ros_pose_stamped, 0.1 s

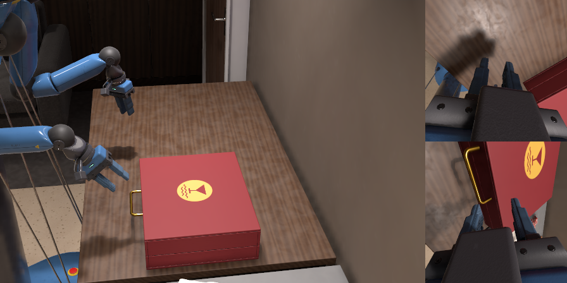R 330 -226 198, 66 0 -75, 75 0 66, 48. L 362 231 192, 20 1 -98, 73 -66 14, 26. Base. Camera 403 -1574 1172, 13 84 -53, 99 -15 1
right_pose: {position: {x: 0.3296, y: -0.2261, z: 0.1980}, orientation: {x: 0.661, y: 0.663, z: 0.249, w: 0.249}}
right_gripper: {position: 0.0477}
left_pose: {position: {x: 0.3620, y: 0.2305, z: 0.1923}, orientation: {x: 0.907, y: 0.408, z: 0.096, w: 0.037}}
left_gripper: {position: 0.0256}
base: {forward: 0.0000, left: 0.0000, turn_left: 0.000}

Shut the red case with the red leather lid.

right_pose: {position: {x: 0.3287, y: -0.2323, z: 0.2201}, orientation: {x: 0.666, y: 0.667, z: 0.237, w: 0.235}}
left_pose: {position: {x: 0.3621, y: 0.2304, z: 0.1923}, orientation: {x: 0.907, y: 0.408, z: 0.096, w: 0.037}}
